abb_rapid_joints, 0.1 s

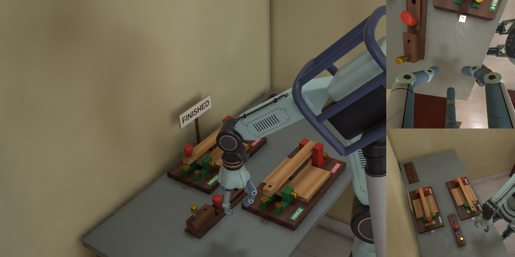R joints -3 -4 117 -2 55 -140, 356 13 183, 2 -2 -100, -81 59 -3, 51, tips 0 -34 147, 29 17 146, -29 17 146. Torso joints 181. Base. Camera -28 1065 1150, 36 -77 -52, -92 -37 -9
MoveAbsJ [-2.9,-4.1,117.0,-2.1,55.4,-139.7], vmax, fine, tool0;
g_MoveTo 51.0;
Set_thumb [0.0,-33.7,146.8];
Set_index [28.8,16.8,146.5];
Set_middle [-28.7,17.3,146.1];
Set_torso [181.0];
Set_base [0.0,0.0,0.0];

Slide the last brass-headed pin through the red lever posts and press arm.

MoveAbsJ [-1.2,-1.5,111.7,-0.1,58.6,-138.4], vmax, fine, tool0;
g_MoveTo 41.7;
Set_thumb [0.0,-28.9,146.8];
Set_index [24.8,14.8,146.5];
Set_middle [-25.7,14.3,147.1];
Set_base [-0.1,0.0,0.0];
